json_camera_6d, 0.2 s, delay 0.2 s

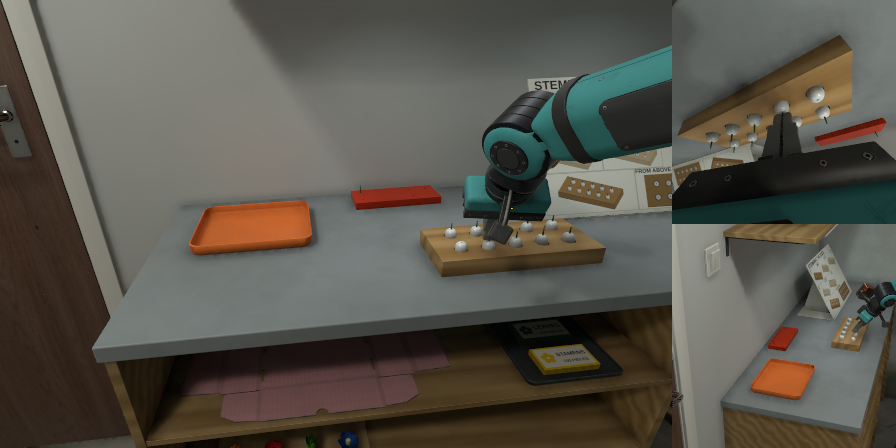R 258 13 664, 12 53 84, -98 -5 18, 1. Camera 1155, -3 -90 -43
{"arm": {"position": [0.258, 0.013, 0.664], "rotation": [-0.137, 0.847, -0.513, -0.983, -0.052, 0.175], "gripper": 0.001}}

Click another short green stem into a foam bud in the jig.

{"arm": {"position": [0.258, 0.008, 0.662], "rotation": [-0.137, 0.844, -0.518, -0.983, -0.051, 0.176], "gripper": 0.000}}
